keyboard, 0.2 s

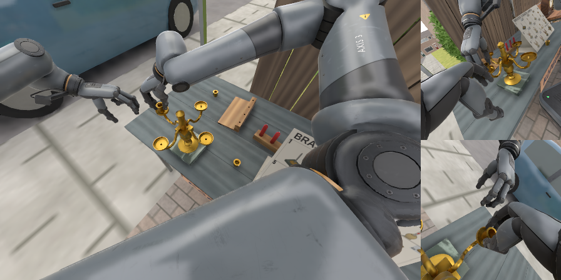R -191 389 383, 4 100 -1, -95 4 30, 20, tips 16 28 123, 25 64 125, 6 65 125, -14 42 56. L -314 395 346, 27 95 -16, -90 20 -38, 67, tips 17 -5 124, 27 -88 125, 6 -88 125, -13 -41 67. Base. Head -23 59. Camera 599, 0 86 51, 100 0 0

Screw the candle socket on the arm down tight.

R> f1 i1 e18 x15
